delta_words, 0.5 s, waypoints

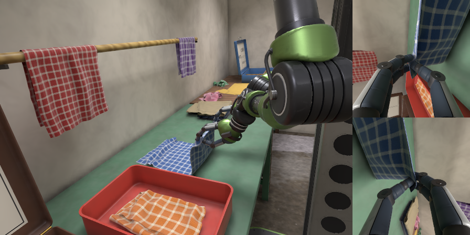R 158 355 933, -82 38 42, -34 -93 17, 0, tips 0 -2 145, 12 6 147, -12 6 148. L 59 355 746, -82 38 43, 33 93 -17, 0, tips 0 3 145, 12 -4 147, -12 -5 147. Base. Camera 521, -3 33 94, 100 10 0

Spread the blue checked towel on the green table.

R right 26 down 24 near 15 tipnear 3 tipright 6t500529479i500475486m500473484 L right 26 down 23 near 14 tipnear 3 tipright 6t500470479i500525486m500525485 B500500500
